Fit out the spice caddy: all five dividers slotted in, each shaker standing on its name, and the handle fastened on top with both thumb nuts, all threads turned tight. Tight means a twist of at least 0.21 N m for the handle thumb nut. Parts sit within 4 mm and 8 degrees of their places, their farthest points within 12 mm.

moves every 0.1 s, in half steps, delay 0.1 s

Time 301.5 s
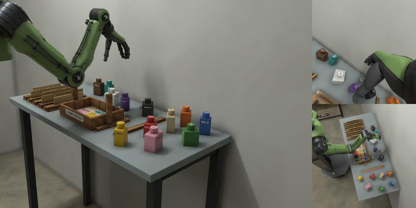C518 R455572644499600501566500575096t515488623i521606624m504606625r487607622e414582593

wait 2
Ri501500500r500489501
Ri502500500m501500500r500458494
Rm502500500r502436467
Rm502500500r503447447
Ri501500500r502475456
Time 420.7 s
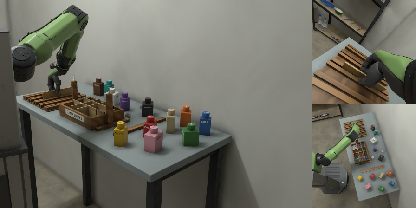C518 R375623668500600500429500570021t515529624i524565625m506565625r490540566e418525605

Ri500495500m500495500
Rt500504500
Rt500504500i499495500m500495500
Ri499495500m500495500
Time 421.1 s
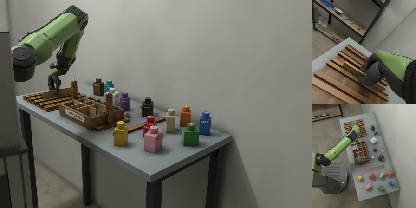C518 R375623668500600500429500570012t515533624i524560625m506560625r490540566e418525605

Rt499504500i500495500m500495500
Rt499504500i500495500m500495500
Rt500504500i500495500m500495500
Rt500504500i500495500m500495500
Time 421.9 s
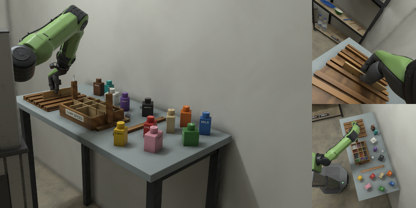C518 R375623668500600500429500570000t515538624i523553625m507553625r490540564e418525605

Ri498490496m499491495r500500497
hold
Rr500500497
hold
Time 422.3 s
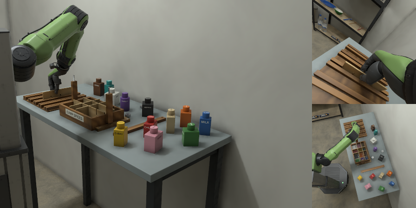C518 R375623668500600500429500570000t515539624i524553625m506553625r490540561e418525605

R500498500r500501497
R500486500500498504500
R500472500499496506500
R502462501498494511500r500501498
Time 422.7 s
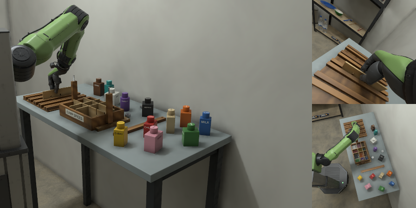C518 R375621668498600500428499570000t515539624i524553625m506553625r490541558e419525605

R503458499497492510500
R500460500497494510500
R500466500496494507500
R500480500
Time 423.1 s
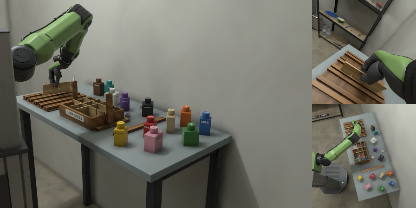C518 R375613668492600498426496567000t515539624i524553625m506553625r490542556e423524602

hold
hold
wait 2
R501490503501500503500
R505480507504500505500
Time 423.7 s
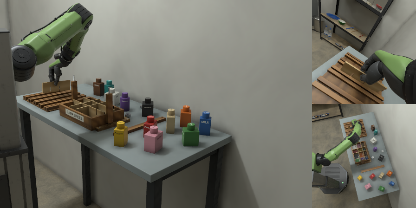C518 R375611668491600496425496566000t515539624i524553625m506553625r490542556e423524602

R512478519513504505500
R519486527520510505500
R525490536529514503500
R532490540534516501500
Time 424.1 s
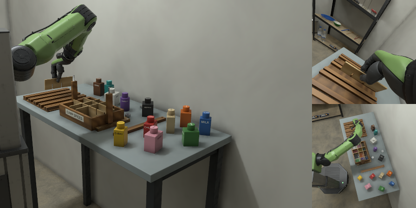C518 R378608673487599507428486568000t515539624i524553625m506553625r490542556e427524600

R535490539535520500500
R537488536533522499500
R539488532534522497500
R541486529533522496500
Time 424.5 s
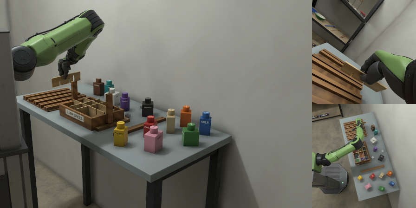C518 R385605682490594532438469572000t515539624i524553625m506553625r490542556e435529596

R546486524531524495500
R548484521530526492500
R550484518528528491500
R553480512527530490500
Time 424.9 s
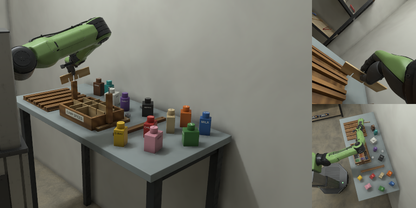C518 R395602688502585553449456574000t515539624i524553625m506553625r490542556e443535592

R555480509525530489500
R558478504523532488500
R562478501520532489500
R562478497519534488500
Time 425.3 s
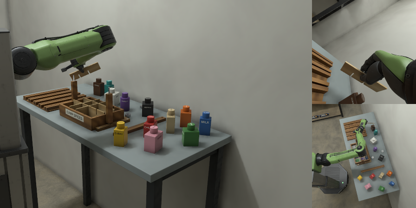C518 R408597690521574564462446575000t515539624i524553625m506553625r490542556e449542589

R564478493515534486500
R564478489513536486500
R567480484510536487500
R568480479508538486500
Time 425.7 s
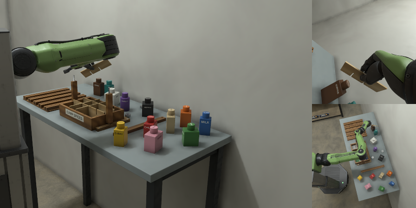C518 R422593688543565563475441577000t515539624i524553625m506553625r490542556e453550586

R569484478505538487500
R567484477504538486500
R567490472500538488500
R569492469498538487500
